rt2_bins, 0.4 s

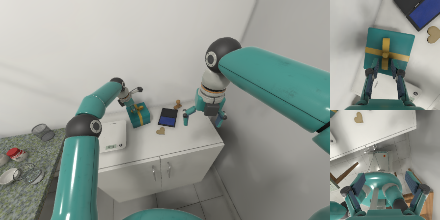R 427 -100 352, 0 0 -100, 0 -100 0, 96. L 709 243 123, 28 -11 -95, -78 -61 -15, 31. Camera 142 5 700, 70 5 -71, 7 -100 0

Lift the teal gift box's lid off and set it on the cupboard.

0 128 128 128 128 128 128 0 128 128 128 128 128 128 232
